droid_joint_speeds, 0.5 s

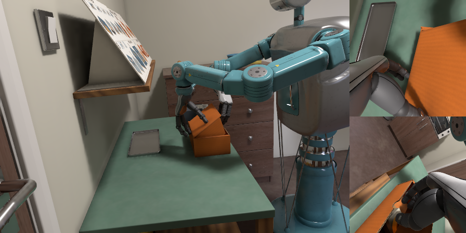R joints 79 15 -78 104 62 -63 -14, 456 83 859, 28 0 -96, -7 100 -2, 22, tips 15 28 124, 21 65 125, 3 65 125. L joints 84 16 -64 66 65 -99 9, 566 130 859, -47 33 -82, -67 46 58, 84, tips 17 3 125, 22 -92 127, 4 -100 126. Torso joints 221. Base. Camera 669 1129 1205, -3 -96 -28, -99 5 -9

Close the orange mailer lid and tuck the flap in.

[-0.02, 0.00, -0.04, 0.05, -0.08, 0.01, 0.00, 0.77, 0.000, 0.000, 0.000, 0.000, 0.000, 0.000, 0.004, 0.002, 0.001, -0.19, 0.27, 0.09, 0.53, -0.12, 0.23, 0.26, 0.28, -0.002, 0.007, 0.001, -0.003, -0.015, -0.003, 0.000, 0.000, 0.000, 0.000, 0.000, 0.000, 0.000]
